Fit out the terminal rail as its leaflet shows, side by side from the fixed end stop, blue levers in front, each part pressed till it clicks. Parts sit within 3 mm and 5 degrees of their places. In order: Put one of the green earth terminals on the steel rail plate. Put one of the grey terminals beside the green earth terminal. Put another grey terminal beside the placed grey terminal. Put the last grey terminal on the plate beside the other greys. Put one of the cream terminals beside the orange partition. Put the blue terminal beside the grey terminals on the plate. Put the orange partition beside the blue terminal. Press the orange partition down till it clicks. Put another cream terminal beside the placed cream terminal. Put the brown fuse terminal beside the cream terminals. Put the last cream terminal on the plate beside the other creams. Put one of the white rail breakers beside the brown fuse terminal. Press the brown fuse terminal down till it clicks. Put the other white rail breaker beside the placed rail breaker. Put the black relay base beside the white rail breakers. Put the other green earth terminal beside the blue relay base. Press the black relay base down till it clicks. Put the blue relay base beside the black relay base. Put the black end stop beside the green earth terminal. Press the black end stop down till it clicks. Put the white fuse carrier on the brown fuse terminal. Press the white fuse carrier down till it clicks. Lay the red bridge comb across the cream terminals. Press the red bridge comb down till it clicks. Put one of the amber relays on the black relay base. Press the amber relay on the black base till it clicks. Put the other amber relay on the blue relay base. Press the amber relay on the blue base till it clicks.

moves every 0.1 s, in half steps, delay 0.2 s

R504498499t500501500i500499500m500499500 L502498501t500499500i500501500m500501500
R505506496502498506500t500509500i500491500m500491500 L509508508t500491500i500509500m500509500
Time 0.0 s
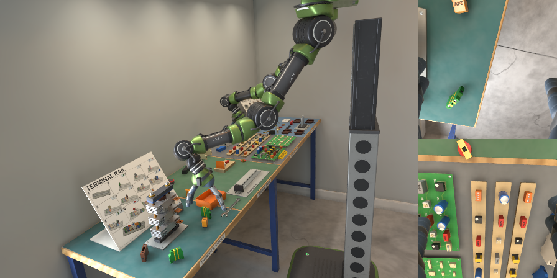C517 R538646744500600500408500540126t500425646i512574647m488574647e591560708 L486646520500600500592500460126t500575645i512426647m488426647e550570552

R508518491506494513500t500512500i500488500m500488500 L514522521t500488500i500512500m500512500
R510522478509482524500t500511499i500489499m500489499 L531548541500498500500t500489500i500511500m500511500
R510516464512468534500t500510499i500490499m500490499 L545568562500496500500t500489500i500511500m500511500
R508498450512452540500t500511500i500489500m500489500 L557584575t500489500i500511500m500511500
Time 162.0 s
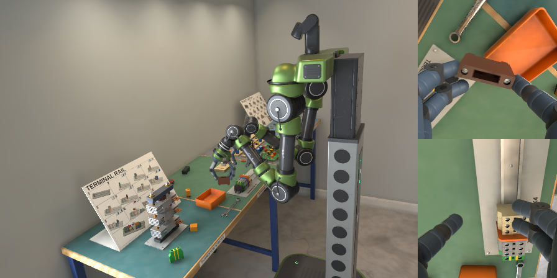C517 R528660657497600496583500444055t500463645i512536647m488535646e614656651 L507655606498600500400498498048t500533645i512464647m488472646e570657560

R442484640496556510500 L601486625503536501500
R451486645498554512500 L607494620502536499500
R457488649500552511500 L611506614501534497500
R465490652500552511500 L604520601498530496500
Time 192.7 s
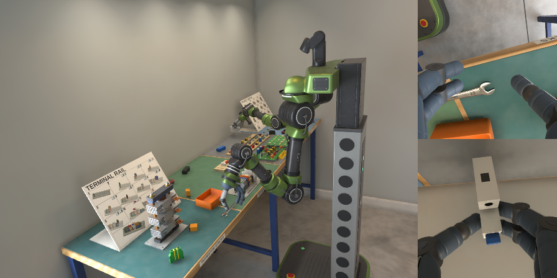C517 R538663857439571535451501413011t500488643i512516646m488516646e608635748 L513667553500600500422500437053t500535646i512466647m488465646e582674583

R424440345502492495500
R420448343502492495500
R422454340503492497500
R423460339503492497500
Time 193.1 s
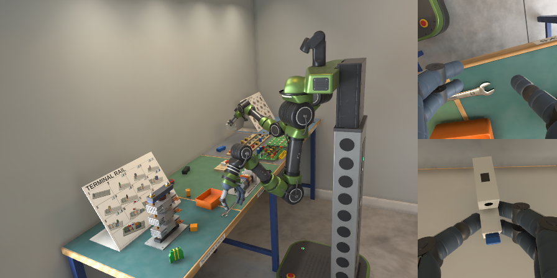C517 R526650831441573535455505411011t500487643i512516646m488516646e602645734 L513667553500600500422500437053t500535646i512466647m488465646e582674583

R426464336
R430468334499494498500
R433470331500494500500
R438474328
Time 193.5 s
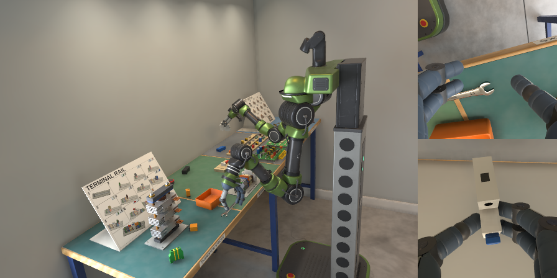C517 R514644804441573534458508410011t500487643i512516646m488516646e596649722 L513667553500600500422500437053t500535646i512466647m488465646e582674583

R445478328499496503500
R448480326499496503500
R453484327498496505500
R456486325498496505500
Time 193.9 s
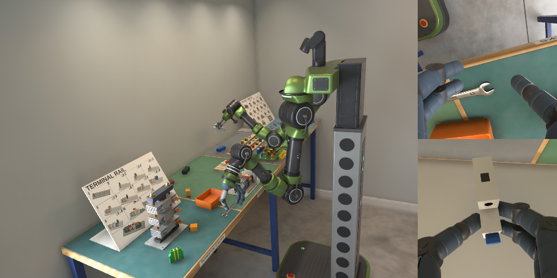C517 R503640776440573532460507409011t500487643i512516646m488516646e592652709 L512667552500600500422500437053t500535646i512466647m488465646e582674583

R463490325498496505500
R466494323498496505500t500521490
R471498323497498508500
R473500323497498508500
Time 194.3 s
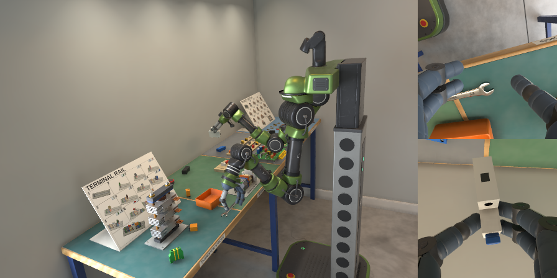C517 R497638750437572531462506408011t500487643i512516646m488516646e590653698 L512667552500600500422500437053t500535646i512466647m488465646e582674583

R475506324495498509500
R475512324495498509500
R474524326495500509500t500521490i500479490m500480491
R473536329494502507500
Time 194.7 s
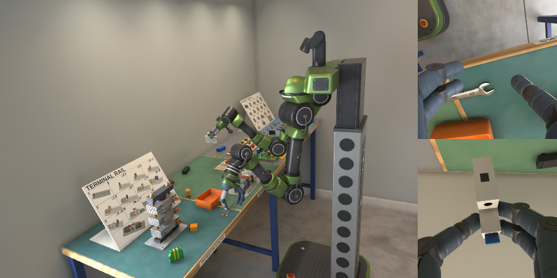C517 R491638716434569529462502407011t500487643i512515646m488516646e589654681 L512667552500600500422500437053t500535646i512466647m488465646e582674583

R466556338492502506500
R462574353491504504500
R459594387490506502500
R459604424488508498500
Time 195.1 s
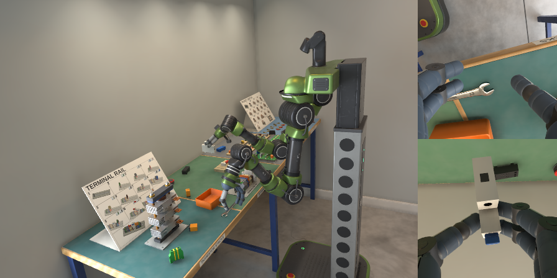C517 R486646688431567527461498408011t500487643i512515646m488516646e589653669 L512667552500600500422500437053t500535646i512466647m488465646e582674583

R467594462488508497500
R477572486490506496500
R488540498
hold
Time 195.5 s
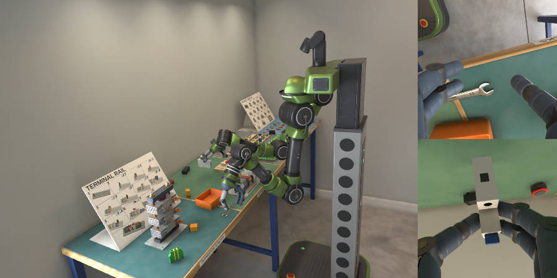C517 R479662675433569526457493410011t500487643i512515646m488516646e587651666 L512668552500600500422500437053t500535646i512466647m488465646e582674583

hold
R503498501
hold
hold
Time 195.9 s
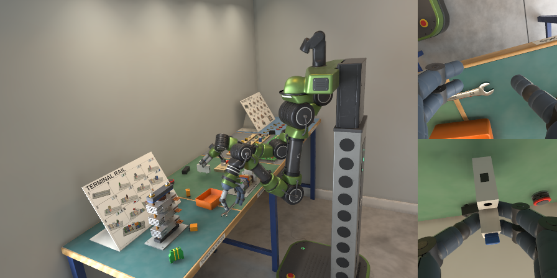C517 R478666675434571526456492411011t500487643i512515646m488516646e587650666 L512667552500600500422500437053t500535646i512466647m488465646e582674583

hold
hold
R505498502
Rt500520491
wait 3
R502512499501498502500
